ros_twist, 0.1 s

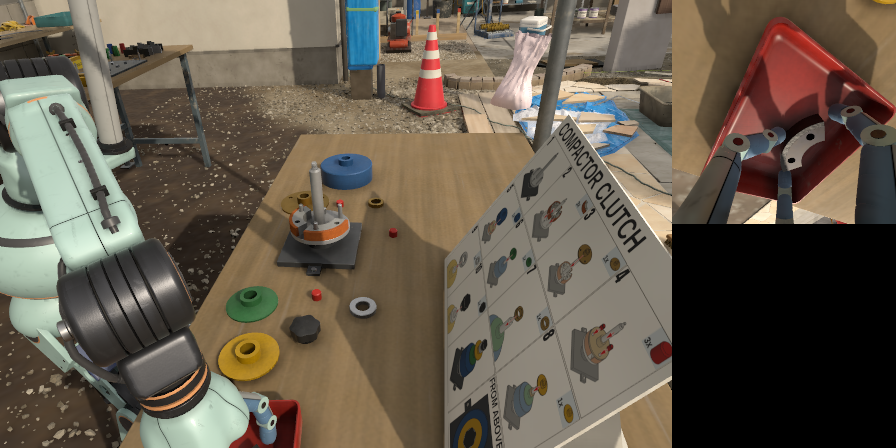R 608 -329 18, 10 4 -99, 90 41 11, 73, tips 0 -7 145, 54 32 147, -55 33 147. Base. Camera 838 -500 480, -38 76 -52, 91 41 -6

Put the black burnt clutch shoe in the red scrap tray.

twist: {linear: {x: 0.002, y: 0.001, z: 0.036}, angular: {x: 0.00, y: 0.00, z: 0.00}}
gripper: {position: 0.077}
thumb: {thumb_x: 0.000, thumb_y: -0.022, thumb_z: -0.004}
index: {index_x: 0.000, index_y: 0.000, index_z: 0.000}
middle: {middle_x: 0.000, middle_y: 0.000, middle_z: 0.000}
cmd_vel: {linear: {x: 0.000, y: 0.000}, angular: {z: 0.00}}
